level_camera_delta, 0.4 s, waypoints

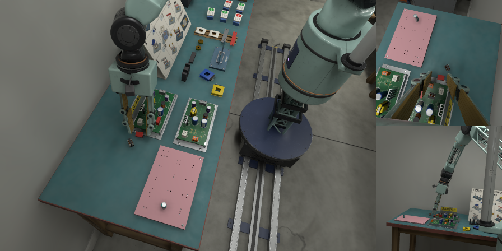R -116 713 453, 1 97 -24, -99 5 15, 53. Base. Camera 772, 6 84 55, 100 -7 0

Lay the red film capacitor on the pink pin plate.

R492510498501500503500 B500501500
